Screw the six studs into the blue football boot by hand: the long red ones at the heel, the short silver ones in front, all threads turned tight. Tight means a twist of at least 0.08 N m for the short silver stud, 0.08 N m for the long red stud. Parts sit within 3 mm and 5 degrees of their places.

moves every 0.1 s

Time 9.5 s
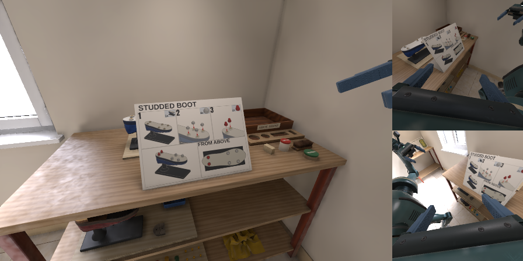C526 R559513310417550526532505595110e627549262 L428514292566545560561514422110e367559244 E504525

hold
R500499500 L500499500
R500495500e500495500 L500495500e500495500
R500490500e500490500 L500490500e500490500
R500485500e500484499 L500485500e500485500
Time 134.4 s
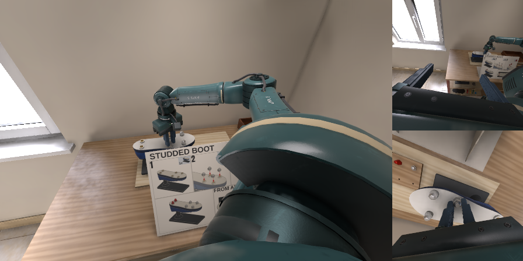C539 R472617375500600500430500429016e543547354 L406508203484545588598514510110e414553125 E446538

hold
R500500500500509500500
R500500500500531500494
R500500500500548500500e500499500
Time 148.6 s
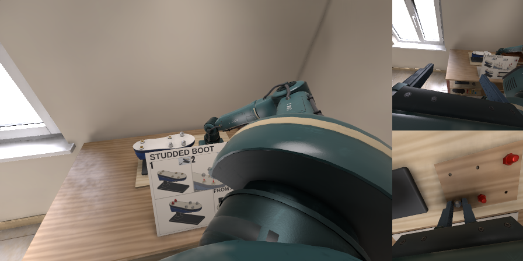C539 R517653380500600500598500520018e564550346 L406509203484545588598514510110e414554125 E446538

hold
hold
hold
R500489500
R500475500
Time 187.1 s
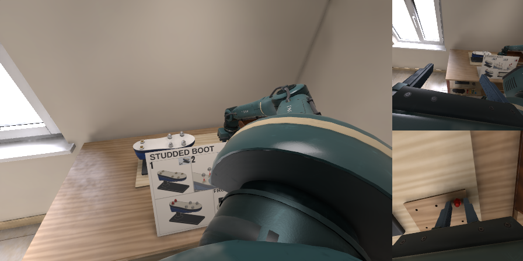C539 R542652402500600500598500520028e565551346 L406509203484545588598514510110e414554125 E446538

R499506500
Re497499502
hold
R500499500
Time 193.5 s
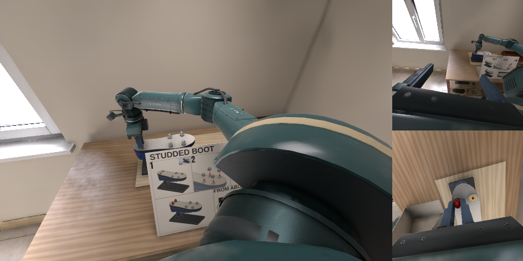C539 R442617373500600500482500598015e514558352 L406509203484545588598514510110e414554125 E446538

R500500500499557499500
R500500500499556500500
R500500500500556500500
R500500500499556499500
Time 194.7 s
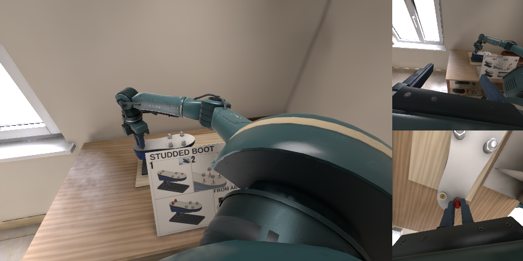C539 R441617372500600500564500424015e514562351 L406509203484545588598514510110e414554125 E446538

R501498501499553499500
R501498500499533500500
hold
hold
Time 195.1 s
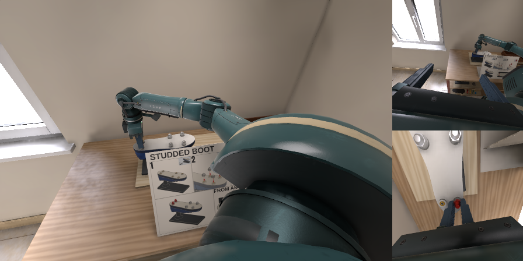C539 R442617372500600499530500405015e514564350 L406509203484545588598514510110e415554125 E446538

R501498500500500499500
hold
hold
R500500500500500500500
hold
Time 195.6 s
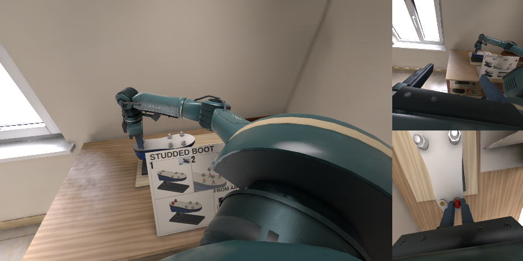C539 R441617373500600500529500404015e513564350 L406509203484545588598514510110e414554125 E446538

hold
hold
R500500500500500500510
hold
hold
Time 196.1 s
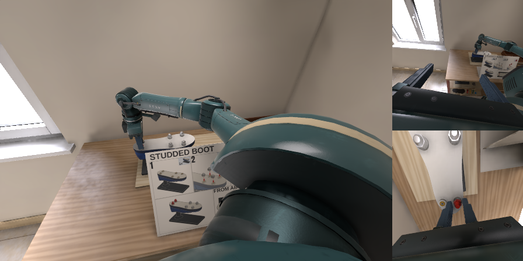C539 R441617373500600500529500404025e513564350 L406509203484545588598514510110e414554125 E446538

hold
R500500500500498500500
R500499500501481500500
R501499500501460500500
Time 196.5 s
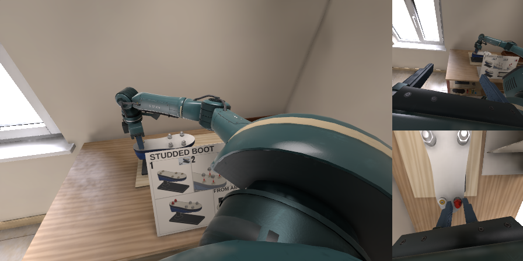C539 R441617373500600500547500412025e513563350 L406509203484545588598514510110e414554125 E446538

R501499500500449500500
R500500500500446500500
R500500500500446501500
R500500500500446501500
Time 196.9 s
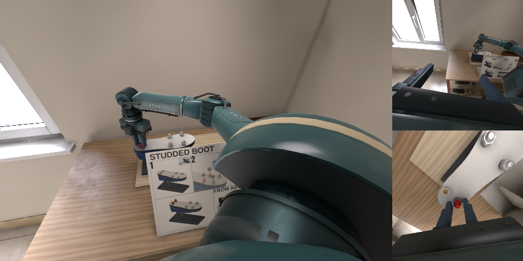C539 R442617373500600500596500472025e514562351 L406509203484545588598514510110e414554125 E446538

R500500500501446501500
R500500500501446500500
R500500500500446500500
R500500500500446500500
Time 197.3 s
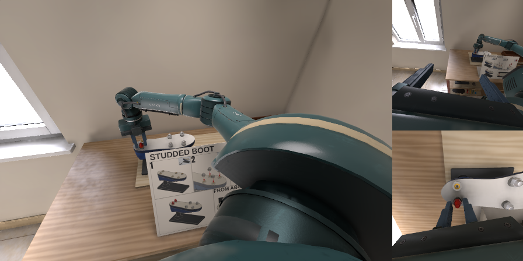C539 R442617372500600500591500541025e514560351 L406509203484545588598514510110e414554125 E446538

R500500500500446501500
R500500500500445501500
R500500500501445501500
R500500500501445501500
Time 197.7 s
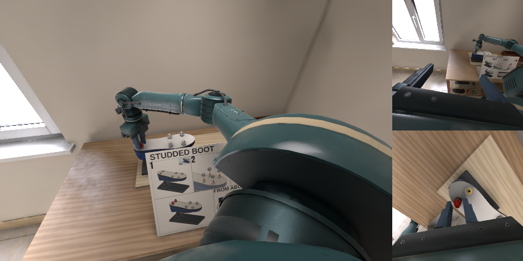C539 R442617373500600500524500597025e514559352 L406509203484545588598514510110e414554125 E446538

R500500500500446500500
R500500500500446500500
R499500500500446500500
R500500500501446501500
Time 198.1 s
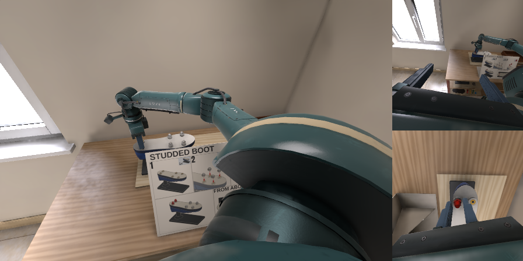C539 R442617373500600500447500585025e514558352 L406509203484545588598514510110e414554125 E446538

R500501500501446501500
R500501500500446500500
R500500500500446500500
R500500500500446500500
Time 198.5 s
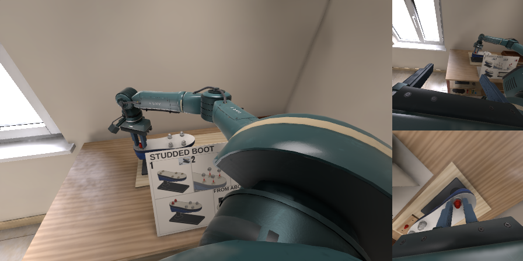C539 R442617373500600500402500520025e514557352 L406509203484545588598514510110e415554125 E446538

R500500500500447501500
R499500500500446501500
R500500500501446500500
R500500500501447500500
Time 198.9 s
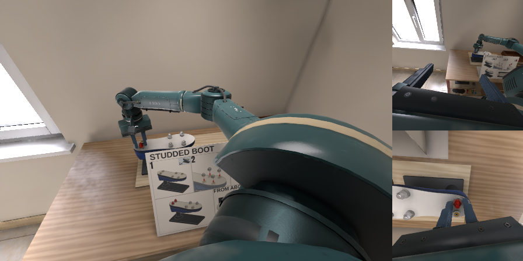C539 R442617373500600500417500444025e514556352 L406509203484545588598514510110e414554125 E446538

R500500500500463500500
R500500500500485500500
hold
hold
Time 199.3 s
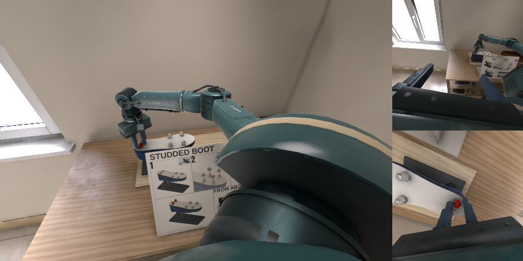C539 R442617372500600500433500426025e514556352 L406509203484545588598514510110e414554125 E446538

R501500500500501500486
hold
R500500500
hold
R500500500500501500500
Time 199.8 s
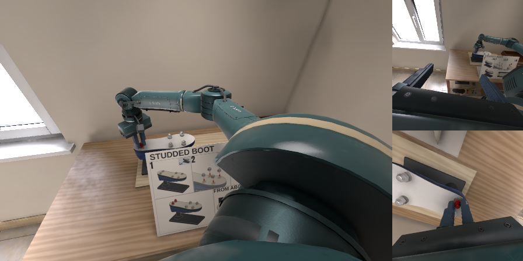C539 R442617372500600500432500427016e514556352 L406509203484545588598514510110e414554125 E446538

R500500500500519500494
R500500500500541500500
R500500500500553500500
R500500500499555500500
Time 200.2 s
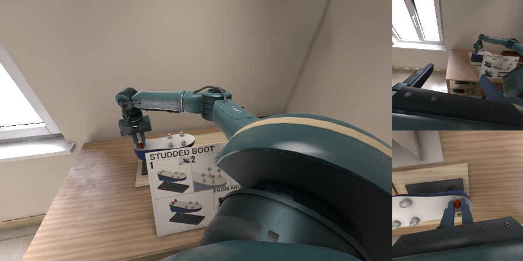C539 R442617372500600500402500478015e514557352 L406509203484545588598514510110e414554125 E446538

R500500500499556500500
R500500500499557499500
R500500501499556499500
R500500501500556499500
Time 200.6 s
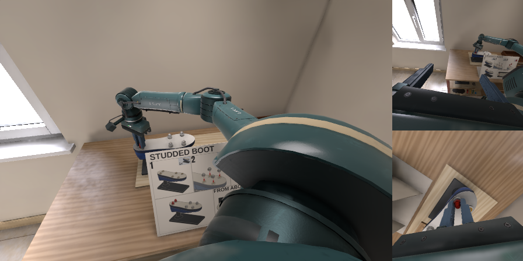C539 R442617373500600500419500558015e514558352 L406509203484545588598514510110e414554125 E446538

R500500500500556499500
R500500500500556500500
R501500500500556500500
R501500500500556500500
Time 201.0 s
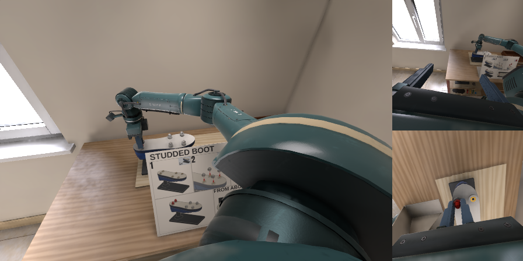C539 R442617372500600500489500599015e514559352 L406509203484545588598514510110e415554125 E446538

R501500500499557499500
R501500500499556499500
R501500500499557499500
R501500500500556499500
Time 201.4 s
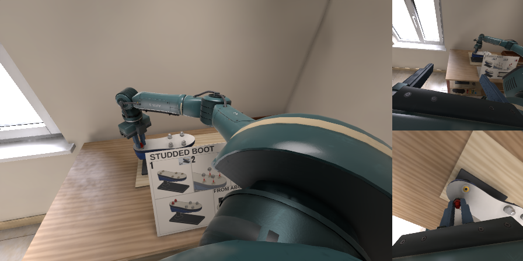C539 R442617373500600500558500581015e514560351 L406509203484545588598514510110e415554125 E446538

R501500500500556499500
R501500500499557500500e501501500
R501500500499557500500
R501500500499556499500
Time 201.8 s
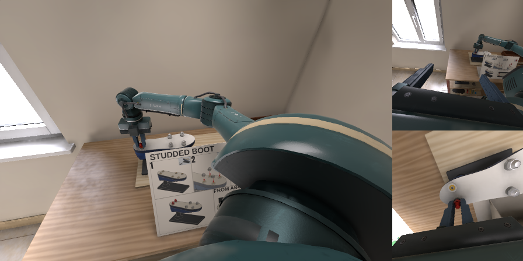C539 R442618373500600500600500501015e514561351 L406509203484545588598514510110e415554125 E446538

R501500500499556499500
R500500500499557499500
R500500500500556499500
R500500500500554499500
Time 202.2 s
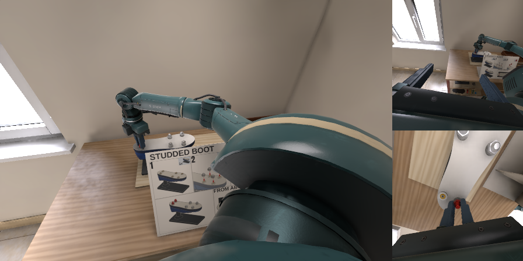C539 R442618373500600500568500427015e514563351 L406509203484545588598514510110e414554125 E446538

R500500500500538499500
R500500500500516500500
hold
hold
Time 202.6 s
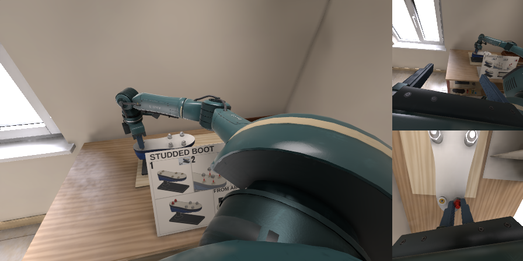C539 R442618373500600500549500413015e514564350 L406509203484545588598514510110e414554125 E446538

R500500500500500500510
R500500500500500500509
hold
hold
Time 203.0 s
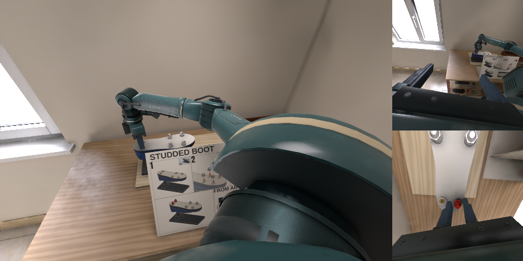C539 R442618373500600500549500413024e514564350 L406509203484545588598514510110e414554125 E446538

R500500500500492500500
R500500500500471500500
R500500500500454500500
R500500500500447501500
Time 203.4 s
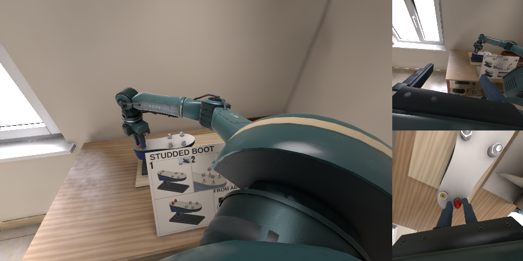C539 R442618373500600500578500437024e513563351 L406509203484545588598514510110e414554125 E446538

R500500500500446501500
R500500500500446500500
R500500500501446500500
R500500500501446501500
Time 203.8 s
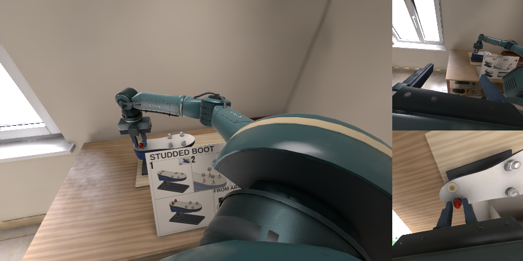C539 R442618372500600500597500523024e514561351 L406509203484545588598514510110e414554125 E446538

R500500500500446501500
R500500500500446500500
R500500500501446500500
R500500500501446501500
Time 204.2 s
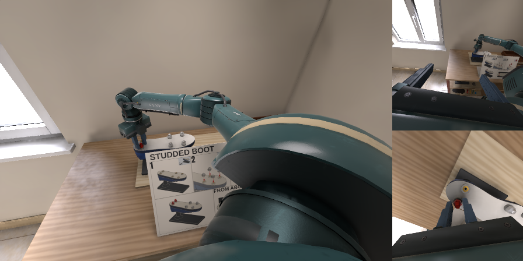C539 R442618373500600500551500586024e514560352 L406509203484545588598514510110e415554125 E446538

R500500500500446501500
R500500500500446500500
R500500500500446500500
R500500500500445500500
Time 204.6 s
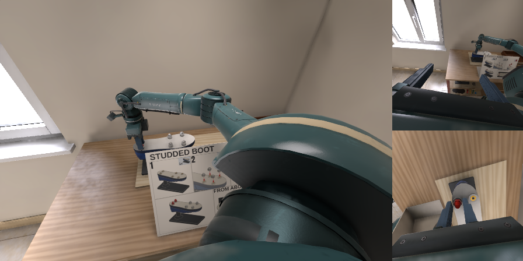C539 R442618373500600500473500596024e514559352 L406509203484545588598514510110e414554125 E446538

R500499500501446501500
R500500500501446501500
R500500500500446500500
R499500500500446500500
